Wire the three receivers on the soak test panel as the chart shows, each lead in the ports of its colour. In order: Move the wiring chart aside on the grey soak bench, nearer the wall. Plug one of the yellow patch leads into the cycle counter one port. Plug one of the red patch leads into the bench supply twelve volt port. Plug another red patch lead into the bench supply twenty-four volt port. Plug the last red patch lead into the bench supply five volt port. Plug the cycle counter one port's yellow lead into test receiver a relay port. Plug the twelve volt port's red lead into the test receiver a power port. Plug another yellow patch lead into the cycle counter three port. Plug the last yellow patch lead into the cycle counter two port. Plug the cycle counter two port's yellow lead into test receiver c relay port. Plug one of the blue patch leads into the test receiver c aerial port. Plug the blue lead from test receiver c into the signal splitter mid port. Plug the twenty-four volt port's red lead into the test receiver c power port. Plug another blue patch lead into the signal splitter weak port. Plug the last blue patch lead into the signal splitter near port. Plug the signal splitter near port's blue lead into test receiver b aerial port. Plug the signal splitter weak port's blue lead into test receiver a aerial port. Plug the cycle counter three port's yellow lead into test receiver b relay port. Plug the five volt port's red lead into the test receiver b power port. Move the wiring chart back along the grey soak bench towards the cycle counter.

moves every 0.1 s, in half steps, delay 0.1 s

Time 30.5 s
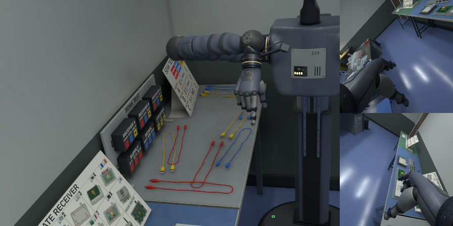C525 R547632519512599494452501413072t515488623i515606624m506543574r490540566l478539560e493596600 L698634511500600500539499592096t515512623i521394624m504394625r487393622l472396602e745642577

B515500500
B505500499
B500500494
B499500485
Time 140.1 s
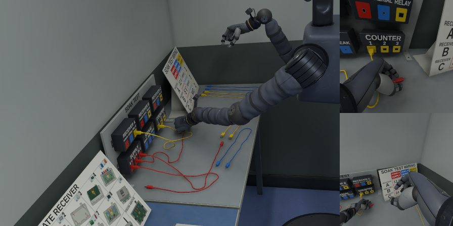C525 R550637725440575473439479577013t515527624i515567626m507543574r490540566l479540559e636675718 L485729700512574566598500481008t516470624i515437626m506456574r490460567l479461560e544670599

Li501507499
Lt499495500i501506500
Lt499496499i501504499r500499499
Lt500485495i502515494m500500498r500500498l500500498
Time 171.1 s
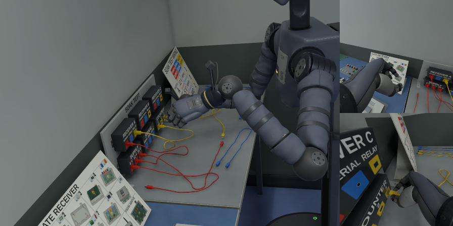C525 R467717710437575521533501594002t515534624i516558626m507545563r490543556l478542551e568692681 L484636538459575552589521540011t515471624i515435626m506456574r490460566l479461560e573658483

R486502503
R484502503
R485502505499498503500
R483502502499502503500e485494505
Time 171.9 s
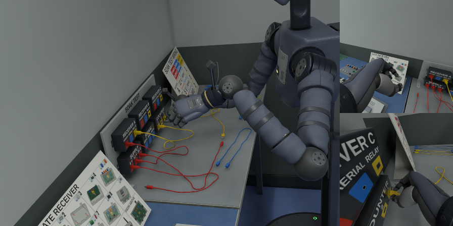C525 R465717710439574526541502591001t514535624i516558626m507545563r490543556l478542551e564690680 L484636538459575552589521540011t515471624i515435626m506456574r490460566l479461560e573658483

R490504507500484500500
R489504505500490500500
R487502504501502502500
hold
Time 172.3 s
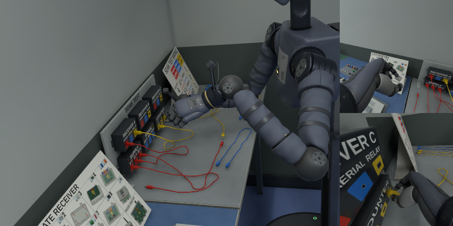C525 R465717710437575523536502593001t515535624i516558626m507545563r490543556l478542551e565691681 L484636538459575552589521540011t515471624i515435626m506456574r490460566l479461560e573658483

R487502502
R487502502498500501500t509529487
hold
R488502504
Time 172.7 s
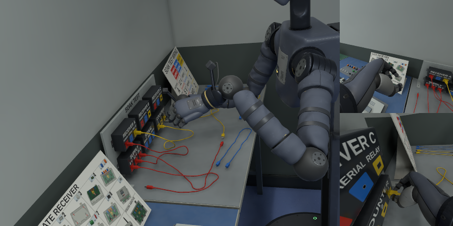C525 R465717710438574524538502592001t515535624i516559626m507545563r490543556l478542551e564690681 L484636538459575552589521540011t515471624i515435626m506456574r490460566l479461560e573658483

R496502502
R504500498
hold
Rt506523491i504476489
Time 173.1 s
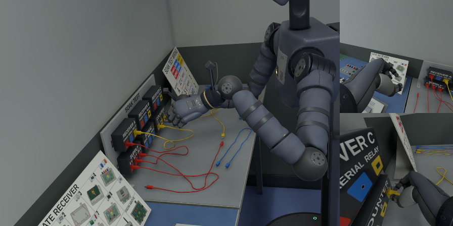C525 R466717710437574524538503592001t516535624i516558626m507545563r490543556l478542551e565691681 L483637538459575552589521540011t515471624i515435626m506456574r490460566l479461560e573658483

Rt502508498i501491498
Rt500499500i500501500
Rt500498500i500502500
R498500501t500497499i500503499
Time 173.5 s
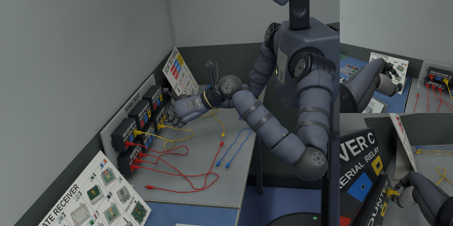C525 R465716710437574524538502593004t516534624i516560627m507545563r490543556l478542551e565691681 L483636538459575552589521540011t515471624i515435626m506456574r490460566l479461560e573658483

Rt500496500i500503500
Rt500494500i499507499m500499505r500498504l500498504
Rt499496500i499505499m500499504r500499504l500499503
Ri499502499m500499508r500498507l501498506
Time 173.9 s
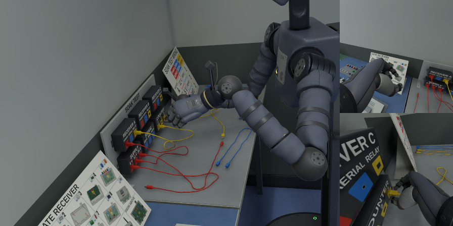C525 R465716710437574524538503593010t516530624i516564626m507544564r490543557l478541552e565691681 L483636538459575552589521540011t515471624i515435626m506456574r490460566l479461560e573658483

Rr500499504l501500503
Rm499501504r500500503l500500503
Rm499500502r500500502l500500502
Rm500500502r500500502
Rm500500502r500500502
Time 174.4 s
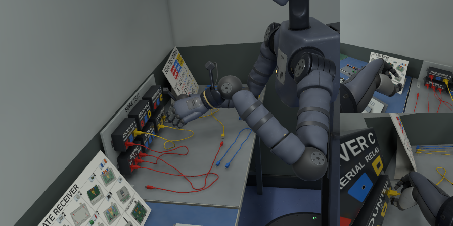C525 R465716710437574524538503593013t515527624i515567625m506543572r490541564l478540558e565691681 L483636538459575552589521540011t515471624i515435626m506456574r490460566l479461560e573658483

Rm500500502r500500502l501500501
R502496499t500499500i500501500
R512478496r500499501
R524456495
R545438500
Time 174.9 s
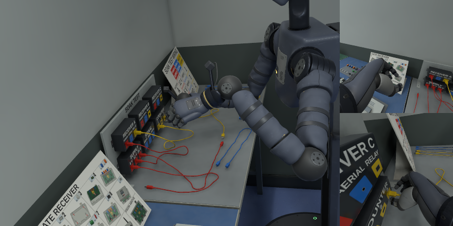C525 R467713709437574524538503593014t515527624i515568625m506543574r490540566l479539559e566691681 L483637538459575552589521540011t515471624i515435626m506456574r490460566l479461560e573658483

R563436511502502499500i500499500e540510527
R579456530
R588484548
R587502564500502500500t500500501
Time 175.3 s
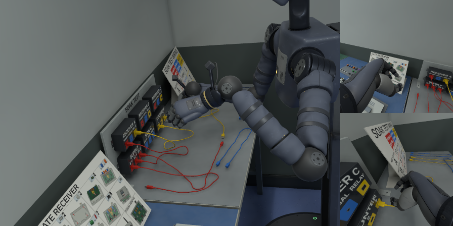C525 R481703713438574524539502592013t515527624i515567625m506543574r490540566l479539559e575693686 L483637538459575552589521540011t515471624i515435626m506456574r490460566l479461560e573658483

R582510571e584500543
R574512577502502499500e580492545
R566512584502502499500e572488542
R556512591e562484541
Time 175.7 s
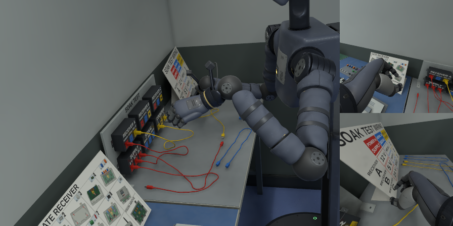C525 R498704729438574525539501592014t515526625i515567625m506543574r490540566l479539559e593694694 L483636538459575552589521540011t515471624i515435626m506456574r490460566l479461560e573658483

R548512597500502500500e553480539
R544512599e545478538
R542512600502502499500e540478536
R542510600e536478533
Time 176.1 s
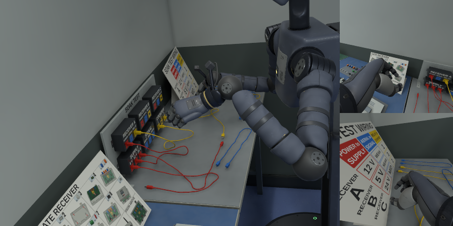C525 R508707750438574526540501592014t515527625i515567625m506543574r490540566l479539559e605690703 L483636538459575552589521540011t515471624i515435626m506456574r490460566l479461560e573658483

R544510599502502499500e533476531
R546512598500504500500e531476527
R548512597e528474526
R551512595502502499500e528474524
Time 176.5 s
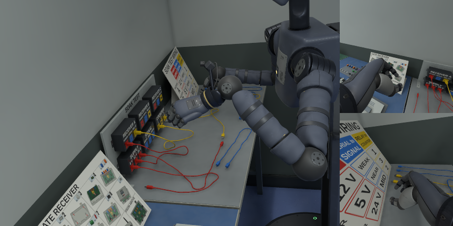C525 R518710771439574527542501591013t515527625i515567625m506543574r490540566l479539559e612685710 L483636538459575552589521540011t515471624i515435626m506456574r490460566l479461560e573658483

R551514591e524476522
R541526574e514486515
R526538554500502500500e502494508
R511542530e491502500
